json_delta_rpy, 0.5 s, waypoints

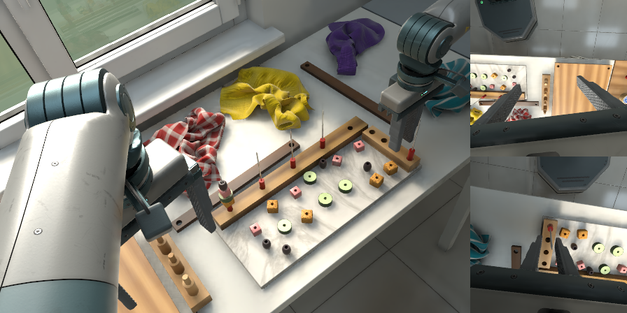R 462 -199 72, 0 0 -100, 18 98 0, 30. L 507 348 302, 0 0 -100, 0 100 0, 128. Camera 219 409 780, 53 -38 -76, -70 -69 -15

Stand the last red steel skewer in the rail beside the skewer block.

{"right": {"position": {"x": -30.6, "y": 4.0, "z": -15.6}, "rotation": {"roll": -0.1, "pitch": 0.3, "yaw": 0.0}}, "left": {"position": {"x": 0.0, "y": 0.1, "z": 0.0}}}
